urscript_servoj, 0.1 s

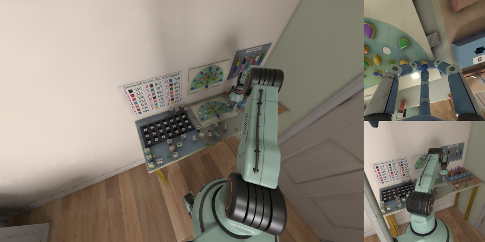R joints 42 60 62 6 53 98, 466 -438 835, 0 0 -100, -80 -60 0, 15, tips 0 -15 146, 14 8 147, -13 8 147. Torso joints 290. Base. Camera 38 180 1532, 54 -25 -81, -42 -91 0
servoj([0.7296, 1.0400, 1.0825, 0.0996, 0.9316, 1.7157])
rq_move(228)
set_thumb([0.000, -0.015, 0.146])
set_index([0.014, 0.008, 0.147])
set_middle([-0.013, 0.008, 0.147])
set_torso([0.290])
set_base([0.000, 0.000, 0.0000])

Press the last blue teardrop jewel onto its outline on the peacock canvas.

servoj([0.7282, 1.0585, 1.0785, 0.1007, 0.9170, 1.7003])
rq_move(237)
set_thumb([0.000, -0.014, 0.145])
set_index([0.011, 0.006, 0.146])
set_middle([-0.011, 0.007, 0.145])
